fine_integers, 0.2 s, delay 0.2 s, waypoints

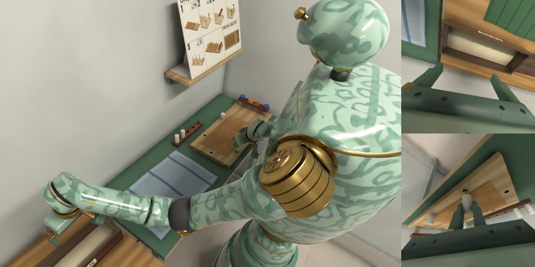R 285 -263 73, 43 -30 -85, 57 82 0, 19. L 530 419 180, 26 -1 -97, 0 100 -1, 110. Base. Camera 67 578 882, 33 -67 -67, -87 -49 6
28536,-26314,7296,7759,24897,-2250,1947,52984,41855,17956,10,28824,-97,11000,0,0,0

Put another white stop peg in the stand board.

28406,-26409,6293,7708,24922,-2228,0,53019,41863,18016,25,28932,-118,11000,6,5,8
